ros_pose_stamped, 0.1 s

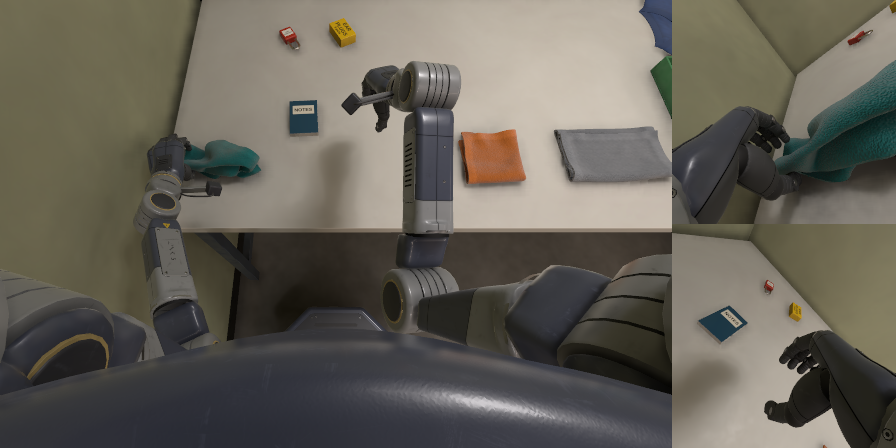R 554 -81 162, 8 2 -100, 96 26 9, 54, tips 15 12 124, 21 81 125, 4 81 125, -13 81 122, -28 84 109. L 523 358 28, 46 10 -88, -86 -19 -47, 43, tips 15 -18 124, 21 -76 125, 4 -76 125, -13 -76 122, -27 -78 109. Base. Head 0 69. Camera 89 1 720, 36 0 -93, 0 -100 0
right_pose: {position: {x: 0.5544, y: -0.0806, z: 0.1619}, orientation: {x: 0.609, y: 0.792, z: 0.035, w: 0.027}}
right_gripper: {position: 0.0542}
right_thumb: {thumb_x: 0.0153, thumb_y: 0.0121, thumb_z: 0.1242}
right_index: {index_x: 0.0214, index_y: 0.0811, index_z: 0.1252}
right_middle: {middle_x: 0.0043, middle_y: 0.0814, middle_z: 0.1254}
right_ring: {ring_x: -0.0127, ring_y: 0.0813, ring_z: 0.1216}
right_little: {little_x: -0.0280, little_y: 0.0843, little_z: 0.1094}
left_pose: {position: {x: 0.5227, y: 0.3578, z: 0.0283}, orientation: {x: -0.755, y: 0.609, z: -0.152, w: 0.189}}
left_gripper: {position: 0.0427}
left_thumb: {thumb_x: 0.0150, thumb_y: -0.0181, thumb_z: 0.1243}
left_index: {index_x: 0.0210, index_y: -0.0758, index_z: 0.1254}
left_middle: {middle_x: 0.0042, middle_y: -0.0757, middle_z: 0.1253}
left_ring: {ring_x: -0.0127, ring_y: -0.0761, ring_z: 0.1219}
left_little: {little_x: -0.0271, little_y: -0.0779, little_z: 0.1093}
base: {forward: 0.0000, left: 0.0000, turn_left: 0.000}
head: {pan: -0.001, tilt: 1.200}

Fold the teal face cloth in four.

right_pose: {position: {x: 0.5545, y: -0.0805, z: 0.1618}, orientation: {x: 0.609, y: 0.792, z: 0.035, w: 0.027}}
right_thumb: {thumb_x: 0.0154, thumb_y: 0.0118, thumb_z: 0.1242}
right_index: {index_x: 0.0213, index_y: 0.0810, index_z: 0.1252}
right_middle: {middle_x: 0.0043, middle_y: 0.0816, middle_z: 0.1255}
right_ring: {ring_x: -0.0126, ring_y: 0.0807, ring_z: 0.1216}
right_little: {little_x: -0.0279, little_y: 0.0843, little_z: 0.1094}
left_pose: {position: {x: 0.5241, y: 0.3592, z: 0.0263}, orientation: {x: -0.763, y: 0.614, z: -0.127, w: 0.158}}
left_gripper: {position: 0.0452}
left_thumb: {thumb_x: 0.0147, thumb_y: -0.0158, thumb_z: 0.1246}
left_index: {index_x: 0.0211, index_y: -0.0762, index_z: 0.1254}
left_ring: {ring_x: -0.0127, ring_y: -0.0768, ring_z: 0.1218}
left_little: {little_x: -0.0270, little_y: -0.0777, little_z: 0.1093}
base: {forward: 0.0000, left: -0.0002, turn_left: 0.000}
